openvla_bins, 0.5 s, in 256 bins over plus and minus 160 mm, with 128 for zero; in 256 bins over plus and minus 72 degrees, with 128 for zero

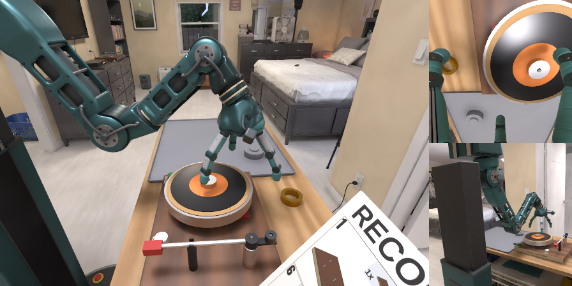R 53 52 514, 0 88 47, -90 -20 39, 148, tips 0 -88 151, 78 45 150, -78 45 149. Base. Camera 423, -1 -88 -47

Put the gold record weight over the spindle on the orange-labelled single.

224 133 154 128 112 120 215 128 135 128 115 120 128 140 120 128 128 128 128
